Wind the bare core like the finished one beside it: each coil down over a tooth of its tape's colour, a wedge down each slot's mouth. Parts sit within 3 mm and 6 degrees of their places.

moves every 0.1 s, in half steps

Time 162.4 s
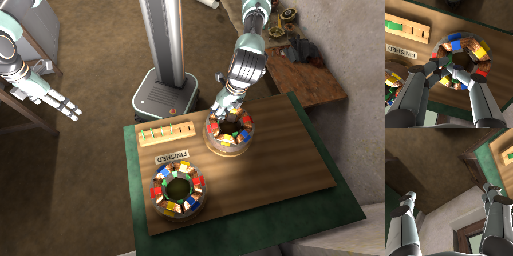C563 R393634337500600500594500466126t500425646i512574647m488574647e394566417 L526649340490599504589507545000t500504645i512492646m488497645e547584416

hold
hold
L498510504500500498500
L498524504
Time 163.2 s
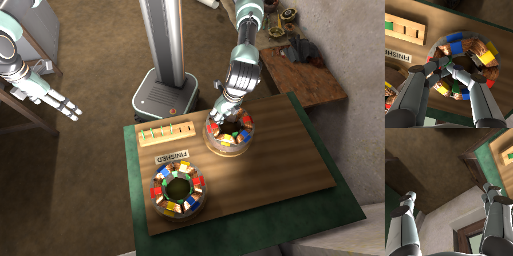C563 R393634337500600500594500466126t500425646i512574647m488574647e394566417 L526658340490599505589507545000t500504645i512492646m488497645e543588416

L500514502
L500506502
hold
hold
L498498502
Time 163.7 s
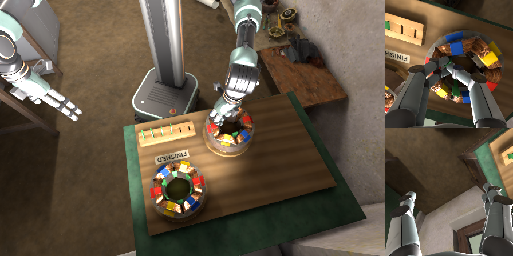C563 R393634337500600500594500466126t500425646i512574647m488574647e394566417 L526660340490599505589507545000t500504645i512492646m488497645e541588416

hold
Lt500494498i500508497m500504498
L500496504t500498499i500503499m500501499
L500492504t500501500i500499500m500499500
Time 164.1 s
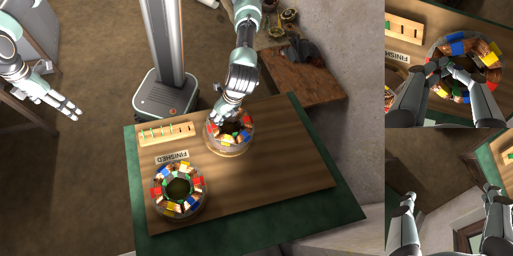C563 R393634337500600500594500466126t500425646i512574647m488574647e394566417 L526660340490599505589507545000t500504645i512492646m488496646e541588416

L500482504t500502500i500498500m500498500
L498472502500498500500t500503500i500497500m500497500
L488462501500494500500t500504500i500496500m500496500
L476458502500488500500t500513500i500490500m500489501
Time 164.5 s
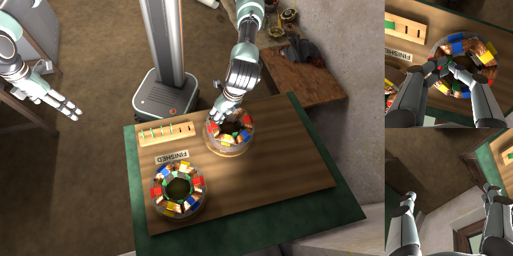C563 R393634337500600500594500466126t500425646i512574647m488574647e394566417 L525655340490599504588507546000t500508645i512489646m488494646e543587416

L454462499498482500500i500492500
L434472499500476502500t500510500i500496500m500492501
L414482495500472502500t500503500
L402492494500468502500i500501500m500498500
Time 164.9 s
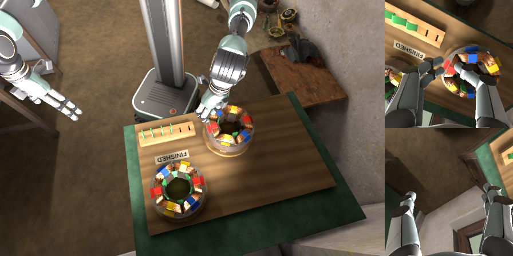C563 R393634338500600500594500466126t500425646i512574647m488574647e394566417 L512649339489599502579507560020t500520645i512482646m488484647e538591415

L396498495500466502500t500499500
L402502496500468500500t500499500
L410510495500472500500
L424518496498476500500
